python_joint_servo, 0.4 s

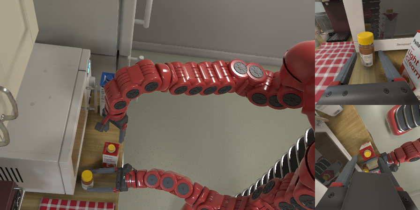R joints 21 33 -21 4 7 -37 148, 688 -56 215, 0 0 -100, -82 57 0, 59. L joints -31 5 9 20 -38 -12 -122, 752 58 49, 97 4 -25, 5 -100 1, 61. Torso joints 790. Camera 644 564 1280, -8 -58 -81, -99 -5 14
right.servo_j([0.369, 0.582, -0.372, 0.062, 0.127, -0.648, 2.588])
right.gripper.move(0.059)
left.servo_j([-0.539, 0.092, 0.158, 0.349, -0.660, -0.212, -2.126])
left.gripper.move(0.061)
torso.move(0.790)

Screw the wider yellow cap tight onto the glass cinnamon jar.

left.servo_j([-0.575, 0.018, 0.174, 0.451, -0.599, -0.291, -2.182])
